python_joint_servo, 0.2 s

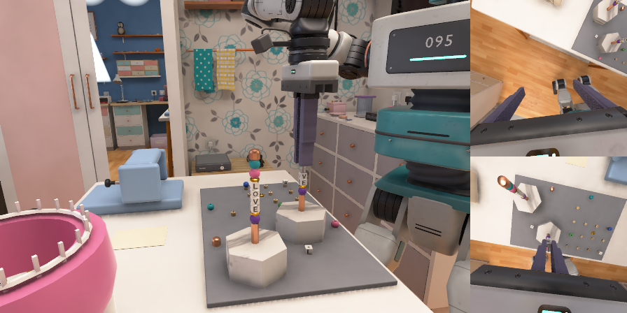R joints 117 24 -113 97 -66 77 -87, 453 -92 939, 0 0 -100, -47 -88 0, 12. L joints 130 55 -100 115 -59 101 -118, 355 234 1065, 0 0 -100, 0 -100 0, 128. Torso joints 306. Base. Camera 868 231 1078, -60 -76 -25, -78 63 -2
right.servo_j([2.049, 0.418, -1.974, 1.691, -1.154, 1.348, -1.513])
right.gripper.move(0.012)
left.servo_j([2.277, 0.955, -1.740, 2.011, -1.028, 1.768, -2.066])
left.gripper.move(0.128)
torso.move(0.306)
base.move(0.000, 0.000, 0.000)

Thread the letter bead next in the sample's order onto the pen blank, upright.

right.servo_j([2.025, 0.415, -1.985, 1.698, -1.179, 1.322, -1.502])
right.gripper.move(0.009)
